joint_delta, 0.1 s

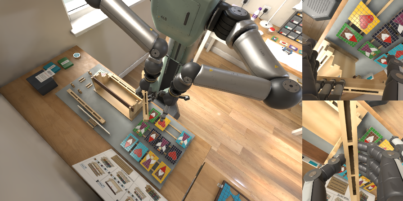R joints 104 -4 -109 103 -69 5 66, 413 77 1057, 8 -2 -100, -65 76 -7, 18, tips 0 -20 144, 23 16 147, 0 15 147, -23 15 147. L joints 91 54 -102 134 -71 -11 21, 394 179 1042, 9 -16 -98, 83 55 -1, 126, tips 0 76 145, 23 -74 147, 0 -74 147, -23 -74 147. Torso joints 883. Base. Camera 776 296 1742, -45 -23 -86, -60 79 11

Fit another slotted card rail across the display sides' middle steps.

R511517494551505487440485t500527488i500485495m500486495r500484493 L500499500500500500500500t500500500i500500500m500500500r500500500 B500500500
